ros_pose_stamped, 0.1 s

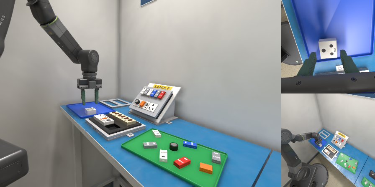R 499 -60 67, 0 1 -100, 87 -50 0, 52. Camera -59 -587 248, 90 40 -17, 41 -91 4
pose: {position: {x: 0.4988, y: -0.0600, z: 0.0668}, orientation: {x: -0.865, y: -0.502, z: -0.002, w: 0.002}}
gripper: {position: 0.0520}

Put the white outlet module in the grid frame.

pose: {position: {x: 0.4984, y: -0.0605, z: 0.0482}, orientation: {x: -0.865, y: -0.502, z: -0.001, w: 0.003}}
